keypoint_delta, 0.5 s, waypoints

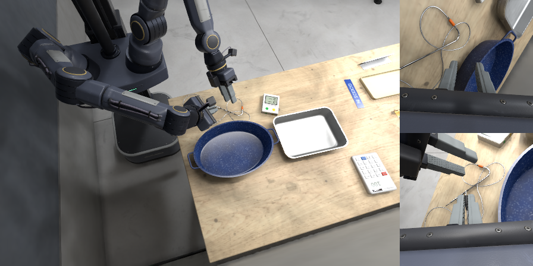R 37 712 415, 51 66 55, 56 23 -79, 5. L 102 715 462, 39 78 -49, 53 -62 -58, 30. Camera 819, -2 91 41, 100 2 0

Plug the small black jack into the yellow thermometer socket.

R501500500502501496496498504 L501499500500501501500501501
